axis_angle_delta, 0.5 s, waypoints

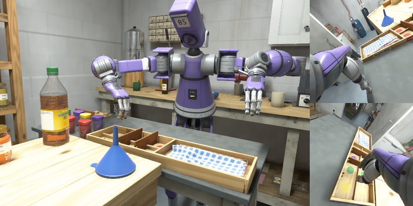R 560 -235 111, 0 0 -100, 46 89 0, 26, tips 15 26 125, 21 67 125, 4 68 126, -13 68 122. L 492 268 162, 9 -1 -100, -99 11 -9, 96, tips 15 12 123, 21 -106 124, 4 -106 125, -12 -107 121. Base. Camera 1385 151 333, -94 -27 -18, -28 96 3

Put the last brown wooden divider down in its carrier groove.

right position: -11.0 -12.3 0.6; rotation: 0.01 0.00 -1.00 34.8; thumb: 0.0 0.0 0.0; index: 0.0 0.0 0.0; middle: 0.0 0.0 0.0; ring: 0.0 0.0 0.0
left position: 0.0 0.0 0.0; rotation: 0.92 -0.06 0.38 0.1; thumb: 0.0 0.0 0.0; index: 0.0 0.0 0.0; middle: 0.0 0.0 0.0; ring: 0.0 0.0 0.0
